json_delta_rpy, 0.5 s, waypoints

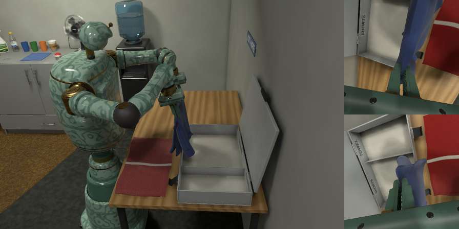R 464 -153 342, 26 -4 -97, -97 1 -26, 4. L 464 45 339, 27 -3 -96, -96 0 -27, 7. Base. Camera 562 -1223 997, -10 85 -52, 100 9 -5

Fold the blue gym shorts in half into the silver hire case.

{"right": {"position": {"x": -0.3, "y": 0.0, "z": 0.6}, "rotation": {"roll": -0.1, "pitch": 0.0, "yaw": 0.0}, "grip": 0.05}, "left": {"position": {"x": -0.3, "y": 0.1, "z": 0.5}, "rotation": {"roll": 0.0, "pitch": 0.0, "yaw": -0.1}, "grip": 0.04}}
